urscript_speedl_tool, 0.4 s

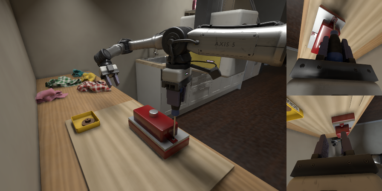R -169 252 752, 38 75 -55, 82 0 57, 34. L 97 198 420, 0 100 0, -60 0 -80, 29. Base. Camera 427, -1 40 92, 100 3 0

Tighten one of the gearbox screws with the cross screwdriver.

speedl(in_tool([0.000, 0.000, 0.000, 0.00, 0.00, 0.00]), a=5) # right
rq_move(164) # right
speedl(in_tool([0.001, 0.002, 0.000, 0.01, 0.00, 2.20]), a=5) # left
rq_move(254) # left
set_base([0.000, 0.000, 0.000])
